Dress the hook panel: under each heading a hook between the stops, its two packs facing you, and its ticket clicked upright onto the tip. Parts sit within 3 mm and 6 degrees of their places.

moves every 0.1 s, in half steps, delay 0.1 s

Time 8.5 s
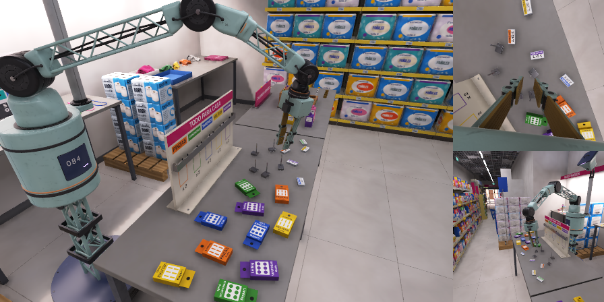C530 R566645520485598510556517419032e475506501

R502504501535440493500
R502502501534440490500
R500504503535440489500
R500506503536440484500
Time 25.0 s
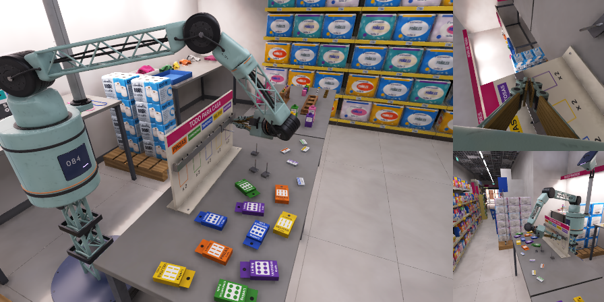C530 R513632553445527579478586455003e480522485

hold
hold
R500502500498500499500
hold
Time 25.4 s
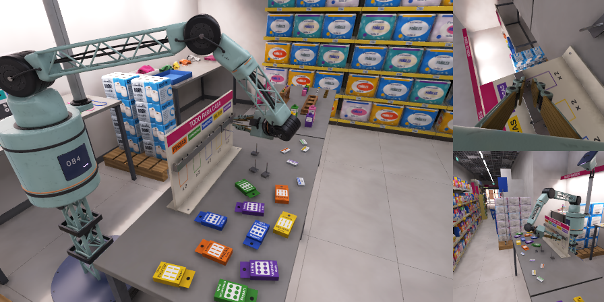C530 R513633553445527579478586455032e480522485

hold
hold
hold
R505498494
R513496482501500496500
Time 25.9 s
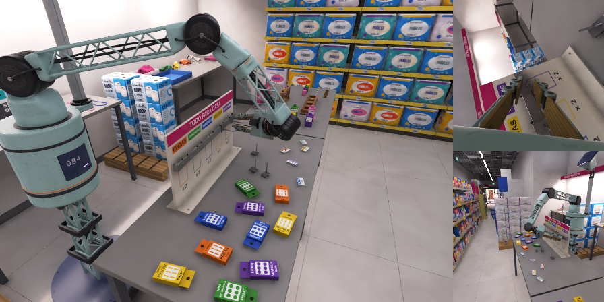C530 R513633552445528579478586454032e480522485

R528498461502500477500
R541500441504500456500
R547504428505498442500
R550512425504496434500
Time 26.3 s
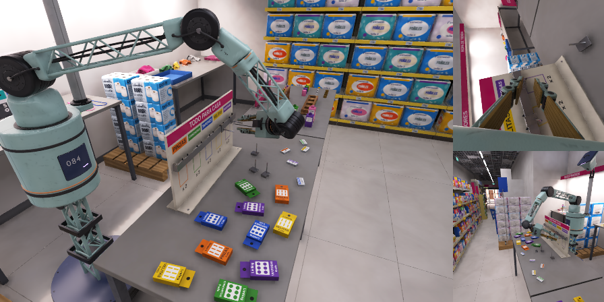C530 R519633543451536579497590457032e479518480

R550516428500492428500
R549518429496490428500
R548520431492486430500
R545522434489484430500
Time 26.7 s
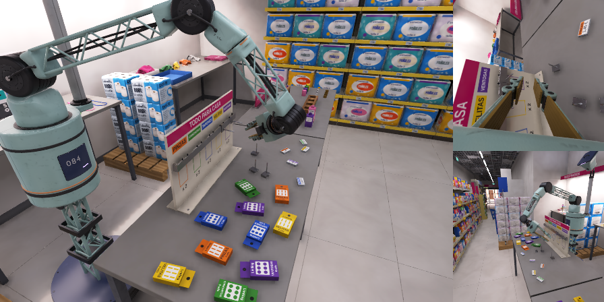C530 R530636528470555578544581460032e475506470

R543524437484482429500
R540526438482480430500
R541526441478478435500
R538530444476476438500
